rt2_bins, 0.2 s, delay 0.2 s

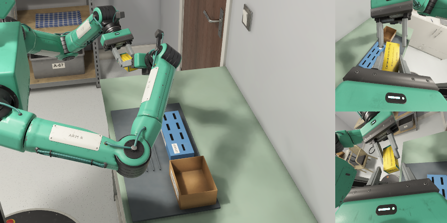R 516 96 324, -44 72 -54, 89 29 -35, 60. L 499 139 316, 29 -81 -52, -94 -33 0, 39. Base. Camera 352 -1312 1214, 16 77 -61, 98 -19 2

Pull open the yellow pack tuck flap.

0 128 128 128 128 128 128 169 128 128 128 128 128 128 186 128 128 128
